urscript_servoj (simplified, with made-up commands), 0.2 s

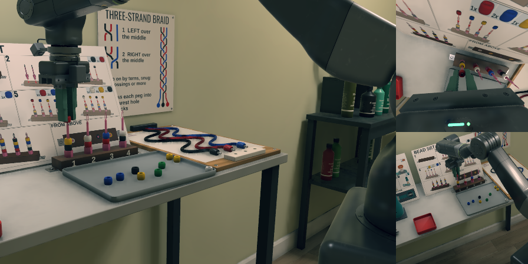R joints -2 63 38 0 78 -3, 769 -39 121, 0 0 -100, 8 -100 0, 16. Torso joints 472. Camera 96 579 272, 47 -86 -20, -88 -48 3
servoj([-0.0358, 1.1079, 0.6686, 0.0026, 1.3617, -0.0476])
rq_move(219)
set_torso([0.472])

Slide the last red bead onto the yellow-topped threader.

servoj([-0.0352, 1.1299, 0.6901, 0.0026, 1.3176, -0.0482])
rq_move(225)
